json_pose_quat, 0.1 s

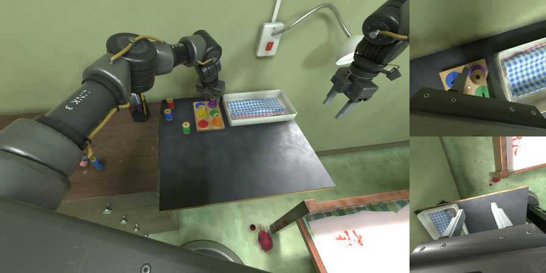R 652 -307 162, 0 0 -100, -93 -36 0, 60. L 743 127 46, 34 -5 -94, -15 -99 0, 42. Base. Camera 123 17 563, 60 14 -78, 23 -97 0
{"right": {"position": [0.652, -0.307, 0.162], "rotation": [0.000, -0.826, 0.564, -0.002], "gripper": 0.060}, "left": {"position": [0.743, 0.127, 0.046], "rotation": [0.012, 0.982, -0.074, 0.173], "gripper": 0.042}, "base": [0.000, 0.000, 0.000]}

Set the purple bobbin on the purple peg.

{"right": {"position": [0.653, -0.307, 0.162]}, "left": {"position": [0.743, 0.126, 0.046]}}
